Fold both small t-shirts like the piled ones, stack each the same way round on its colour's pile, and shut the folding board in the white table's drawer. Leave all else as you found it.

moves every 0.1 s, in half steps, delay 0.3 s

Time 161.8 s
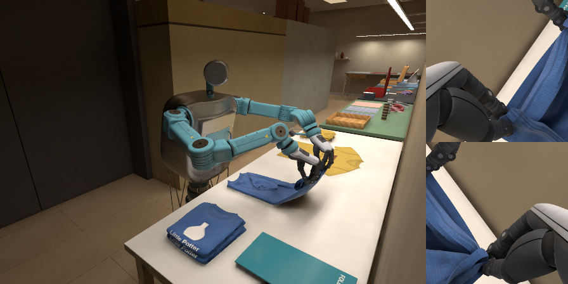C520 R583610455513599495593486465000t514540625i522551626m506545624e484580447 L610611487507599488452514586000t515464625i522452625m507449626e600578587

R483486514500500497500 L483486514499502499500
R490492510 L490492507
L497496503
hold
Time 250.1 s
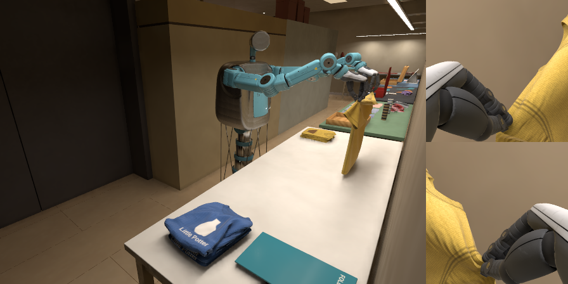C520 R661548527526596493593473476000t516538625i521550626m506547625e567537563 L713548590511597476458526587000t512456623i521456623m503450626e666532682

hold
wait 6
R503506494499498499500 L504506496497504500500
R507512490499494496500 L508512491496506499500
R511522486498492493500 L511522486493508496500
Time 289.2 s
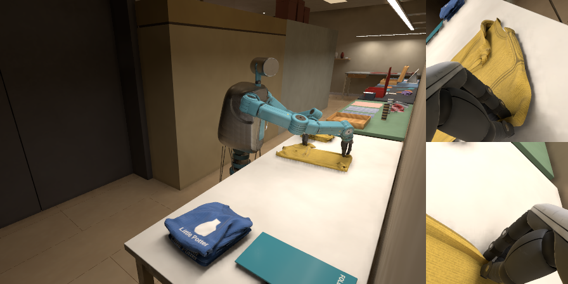C520 R698647598500600500576500565000t515537625i521551626m504549626e611591572 L654647647498600497560504580002t515465625i521448626m504448625e645620727

Rt504535483i496478489m502488493 Lt503472489i498517493m501507496
Ri496478489m500487493 Lt504462482i497523488m501509493
hold
Lm502508495
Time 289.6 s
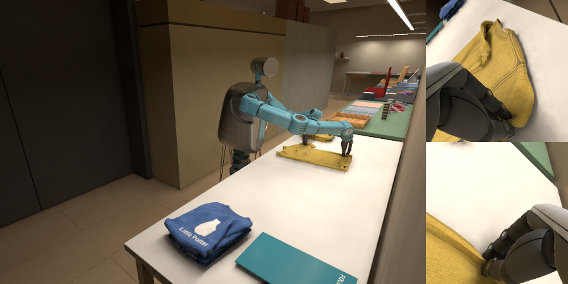C520 R698647598500600500576500565000t516538625i523549625m507549626e611591572 L654647647498600497560503580000t515464625i521450626m504452625e645620727

Rt505535483 Lm502506497
Lm501507496
L500506500
Ri497478489
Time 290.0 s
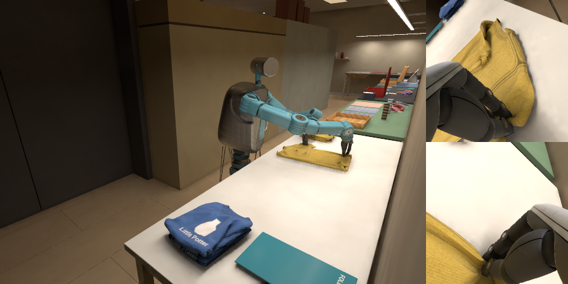C520 R698647598500600500576500565000t515539625i521549625m505547626e611591572 L654647647498600497560503580000t515463625i522450626m505453624e645620727

hold
hold
hold
Rt504535483
hold
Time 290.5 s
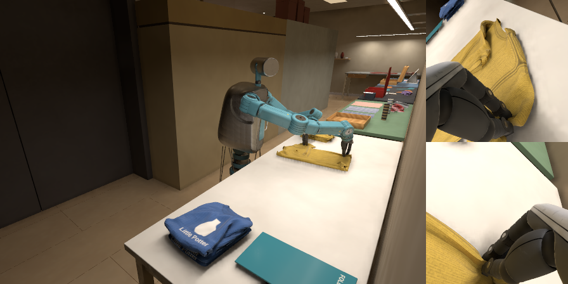C520 R698647598500600500576500565000t515540625i522549625m505547626e611591572 L654647647498600497560503580000t515463625i522450626m503454623e645620727

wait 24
R499504499 L499500499
R499500496501500499500 L496492496
R499494496 L494480492501500499500
R497488494503500497500 L491470489503500497500
R494482492503498497500 L488462486503500497500
R493482490504498496500 L486458480506500497500
R493482490504498496500 L481458476506500497500
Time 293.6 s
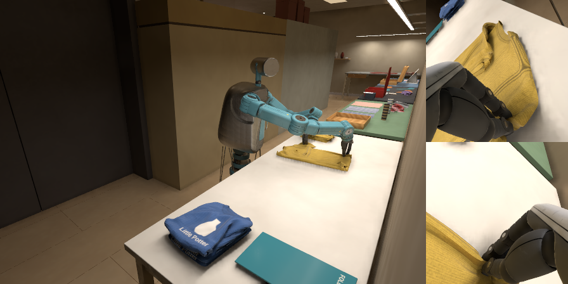C520 R697646597501600501576499565000t515540625i522549625m505547626e610591570 L653644646499600498560502580000t515463625i522450626m503454623e646619726

R491484486506498494500 L478462474507500496500
R491484486506498494500 L477466472507500496500
R490486485506498494500 L475470468507500496500
R488488483507498493500 L474472467508500494500e512472459
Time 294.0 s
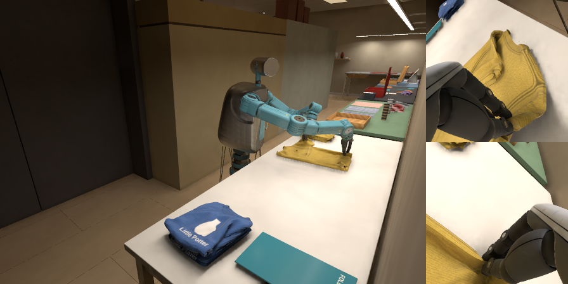C520 R696642595504600504574494567000t515540625i522549625m505547626e607591566 L649635642502600503560497580000t515463625i522450626m503454623e649615719

R488490483507498493500 L472474465508500494500e519462463
R488492483507498493500 L472478462507500493500e521456464
R487494482507496493500 L471484461508500494500e516458460
R487494482508496491500 L468486461508500494500e506464453
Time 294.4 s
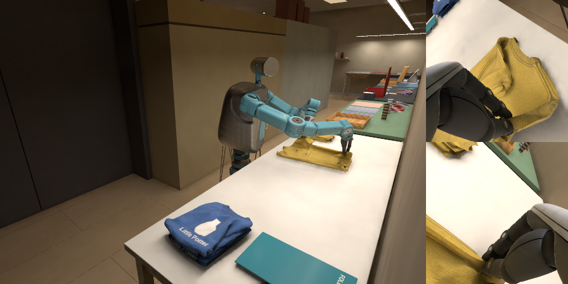C520 R694639592510599509573487567000t515540625i522548625m505547626e603592561 L644628635506599509560489579000t515463625i522450626m503454623e652609711

R487496479508498491500 L468490461510500493500e503464453
R488498480507498493500 L468494461510500493500e502462452
R488500480507496493500 L468498458510500493500e496468449
R487502482508496491500 L468504458507500493500e489478448
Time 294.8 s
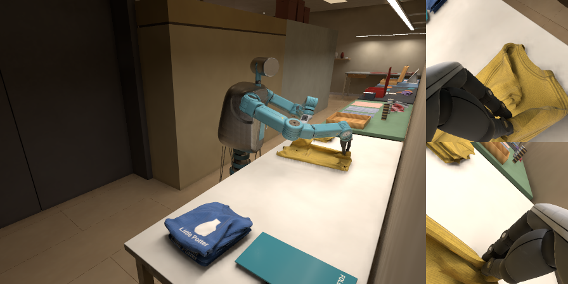C520 R691638588515598515571479568000t515539625i522548625m505547626e598594557 L637625627512598516559481578000t515463625i522450626m503454623e654601701

R486502480508498491500 L467508460507500493500e488474452
R487506482508498494500 L468512461508500494500e489466454
R488508480507498493500 L470516462510500493500e486464454
R490512482507498493500 L472524465508500494500e485470458
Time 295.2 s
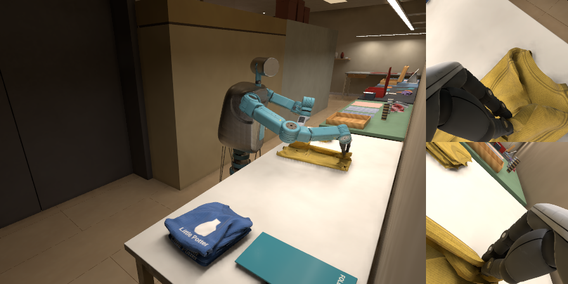C520 R688638584521596520568471568000t515539625i522548625m505547626e594597554 L631626618517596522558472577000t515463625i522450626m503454623e652594690

R488510483507498493500 L474528467507500496500e484474462
R488516486507498496500 L475532471506502494500e482478464
R493518487506498494500 L478536474506502494500e481480468
R496516490504498496500 L484536479e484486473
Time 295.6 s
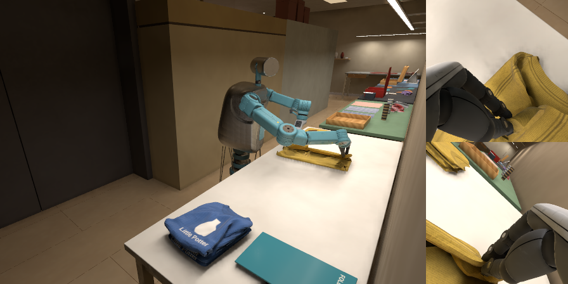C520 R686640581525593526565464567000t515539625i522548625m505547626e590600553 L625631611521593529556464575000t515463625i522450626m503454623e649587681

R494514494503498497500 L490532485501498499500e487496482
R496510496 L493526490501498499500
R499508496501500499500 L493518493501500499500
hold
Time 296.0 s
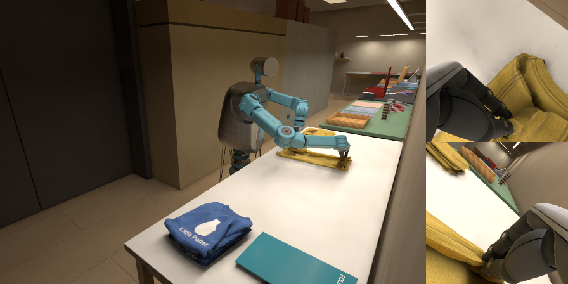C520 R685643579528592529563460567000t515539625i522548625m505547626e589602554 L621638606524592532555460573000t515463625i522450626m503454623e645584675

hold
L500500500
hold
hold
